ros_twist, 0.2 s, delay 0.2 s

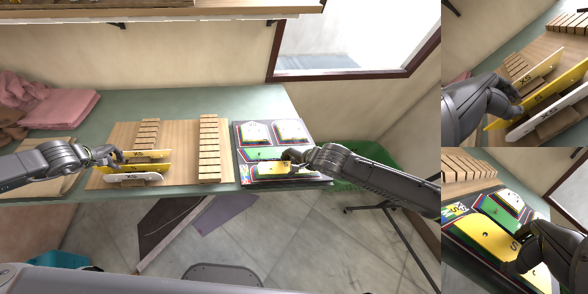R 484 -206 51, -2 11 -99, 99 16 0, 49, tips 13 8 104, 17 69 105, 4 69 105, -10 69 102, -23 65 91. L 435 384 76, 2 -13 -99, -99 -13 -1, 13, tips 13 -26 105, 20 -52 105, 5 -52 105, -8 -34 55, -18 -32 50. Base. Head 4 51. Camera 129 6 582, 63 5 -78, 8 -100 0

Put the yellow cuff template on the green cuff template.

right_twist: {linear: {x: 0.000, y: 0.000, z: 0.000}, angular: {x: 0.00, y: 0.00, z: 0.00}}
right_gripper: {position: 0.053}
right_thumb: {thumb_x: 0.004, thumb_y: -0.015, thumb_z: 0.001}
right_index: {index_x: 0.000, index_y: 0.007, index_z: 0.000}
right_middle: {middle_x: 0.000, middle_y: 0.008, middle_z: 0.001}
right_ring: {ring_x: 0.000, ring_y: 0.011, ring_z: 0.000}
right_little: {little_x: 0.000, little_y: 0.010, little_z: 0.000}
left_twist: {linear: {x: -0.004, y: 0.001, z: -0.009}, angular: {x: 0.00, y: 0.00, z: 0.00}}
left_gripper: {position: 0.000}
left_thumb: {thumb_x: 0.000, thumb_y: -0.017, thumb_z: 0.000}
left_index: {index_x: 0.000, index_y: 0.025, index_z: 0.001}
left_middle: {middle_x: 0.000, middle_y: 0.020, middle_z: 0.001}
left_ring: {ring_x: 0.000, ring_y: 0.000, ring_z: 0.000}
left_little: {little_x: 0.000, little_y: 0.000, little_z: 0.000}
cmd_vel: {linear: {x: 0.000, y: 0.000}, angular: {z: 0.00}}
head: {pan: 0.00, tilt: 0.00}
